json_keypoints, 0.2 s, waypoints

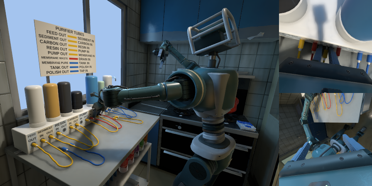R 448 -70 439, -32 65 -69, 35 -60 -72, 110. L 605 399 49, 45 21 -87, 42 -91 0, 21. Base. Camera -293 778 431, 74 -64 -22, -65 -76 4
{"right": {"points": [486.6, -148.1, 521.5, 425.5, -31.5, 485.5, 471.2, -109.0, 391.6]}, "left": {"points": [550.7, 373.5, 153.2, 613.7, 379.9, 49.2, 596.4, 417.2, 49.2]}, "base": [0.0, 0.0, 0.000]}

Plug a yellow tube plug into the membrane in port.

{"right": {"points": [489.2, -147.2, 520.8, 428.6, -30.6, 484.1, 473.5, -109.1, 390.7]}, "left": {"points": [554.4, 373.8, 150.5, 619.9, 381.6, 48.1, 602.3, 419.1, 48.1]}, "base": [0.6, 0.1, -0.001]}
